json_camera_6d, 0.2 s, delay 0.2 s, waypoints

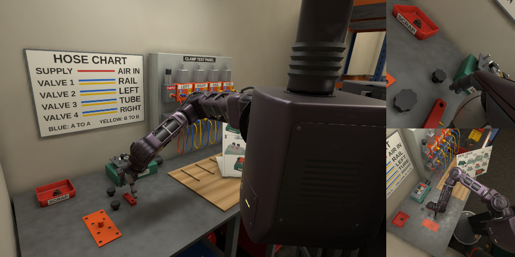R -230 217 775, -4 95 30, -66 -25 70, 81, tips 13 -9 104, 19 86 105, 5 88 105, -8 34 56, -18 32 50. Base. Camera 497, 4 -95 -30
{"arm": {"position": [-0.230, 0.217, 0.775], "rotation": [-0.746, 0.173, -0.643, -0.665, -0.251, 0.703], "gripper": 0.081, "thumb": [0.013, -0.009, 0.104], "index": [0.019, 0.086, 0.105], "middle": [0.005, 0.088, 0.105], "ring": [-0.008, 0.034, 0.056], "little": [-0.018, 0.032, 0.050]}, "base": [0.000, 0.000, 0.000]}

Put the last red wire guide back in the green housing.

{"arm": {"position": [-0.231, 0.235, 0.778], "rotation": [-0.748, 0.172, -0.641, -0.662, -0.254, 0.705], "gripper": 0.081, "thumb": [0.013, -0.010, 0.103], "index": [0.020, 0.088, 0.105], "middle": [0.005, 0.089, 0.105], "ring": [-0.008, 0.034, 0.055], "little": [-0.017, 0.032, 0.049]}, "base": [0.000, 0.000, 0.000]}
